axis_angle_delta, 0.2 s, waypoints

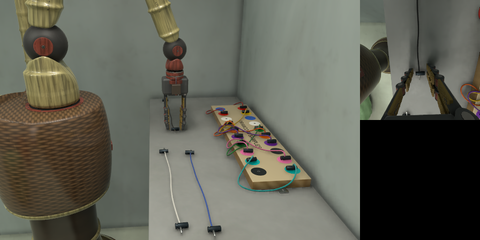R 439 -50 26, -1 0 -100, 97 -24 -1, 40. Base. Camera 56 -1056 475, 35 86 -37, 93 -37 0

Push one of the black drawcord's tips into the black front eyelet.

position: 0.0 0.0 0.0; rotation: 0.30 -0.94 -0.19 0.1; gripper: 2.7
base: 0.0 0.0 0.0
